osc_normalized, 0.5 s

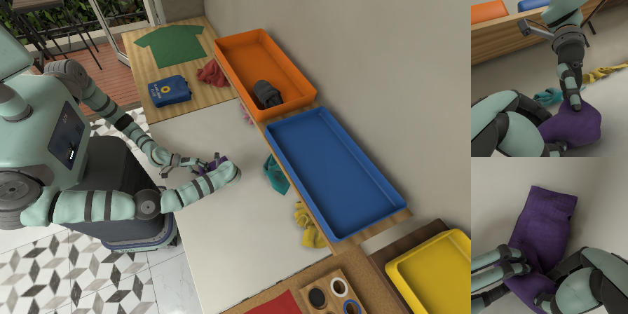R 507 -52 818, -85 18 -50, 53 19 -83, 3, tips 14 33 104, 17 50 105, 3 48 104. L 493 -12 802, 57 -35 -75, -82 -17 -54, 16, tips 14 -28 102, 17 -56 104, 3 -57 104. Base. Camera 586 -464 1696, 6 50 -86, 100 -10 1

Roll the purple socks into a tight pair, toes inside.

[-0.002, -0.002, 0.001, 0.000, 0.000, 0.000, 1.00, 0.000, 0.000, 0.000, 0.000, 0.000, 0.000, 0.000, 0.000, 0.000, 0.031, 0.006, -0.003, 0.036, -0.163, 0.000, 1.00, -0.001, -0.006, 0.004, 0.003, 0.010, 0.001, 0.000, 0.006, 0.005, 0.000, 0.000, 0.000]
